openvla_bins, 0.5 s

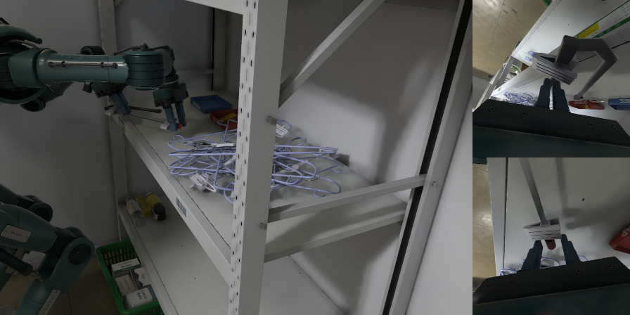R -180 -101 1278, 18 93 31, 48 -36 80, 36. L -366 -155 1365, 50 86 8, 48 -35 80, 7. Base. Camera 507, 5 -91 -42

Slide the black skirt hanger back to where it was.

128 107 114 128 128 128 84 131 129 127 128 133 131 0 128 128 128
